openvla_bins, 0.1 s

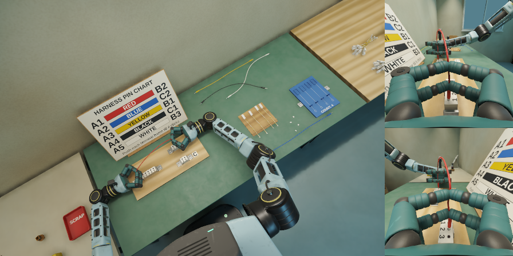R -103 70 1035, -86 48 -18, -51 -77 38, 0, tips 19 -4 109, 19 6 110, -19 5 109, -19 -5 110. L -229 194 999, 84 -54 2, 51 77 -39, 0, tips 19 4 109, 19 -6 110, -19 -5 109, -19 5 109. Base. Camera 1056, -12 -39 -92

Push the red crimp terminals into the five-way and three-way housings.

128 129 129 128 128 128 0 128 128 128 128 128 128 128 128 128 128 128 128 128 129 130 128 128 128 0 128 128 128 128 128 128 128 128 128 128 128 128 128 128 128
